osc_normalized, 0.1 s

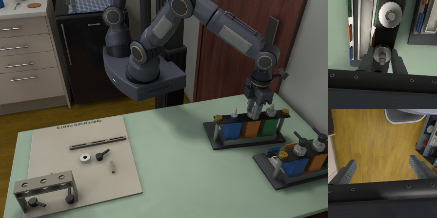R 250 -279 305, 0 0 -100, 0 100 0, 110. L -150 649 135, 0 1 -100, 25 97 1, 34. Base. Camera 510 1196 775, -37 -69 -62, -88 47 1

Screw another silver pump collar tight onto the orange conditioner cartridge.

[0.000, 0.000, 0.000, 0.000, 0.000, 0.000, -1.00, 0.000, 0.000, 0.000, 0.001, 0.000, -0.033, 0.56, 0.000, 0.000, 0.000]
